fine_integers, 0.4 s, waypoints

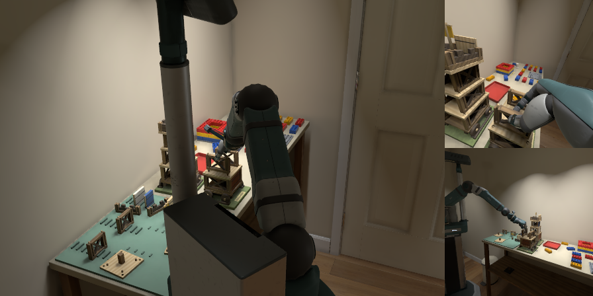R 369 666 187, -23 50 -84, 89 46 3, 1, tips 16 35 124, 16 57 125, 7 45 63. Base. Camera -460 -535 931, 52 74 -44, 81 -59 -3
36869,66634,18655,-13535,-22561,-4417,123,1583,3495,12417,1589,5707,12549,651,4528,6258,0,0,0

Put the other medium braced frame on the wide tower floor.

36828,66668,17659,-13501,-22555,-4401,40,1625,4383,12112,1785,4846,12244,648,4525,6239,-3,0,-4
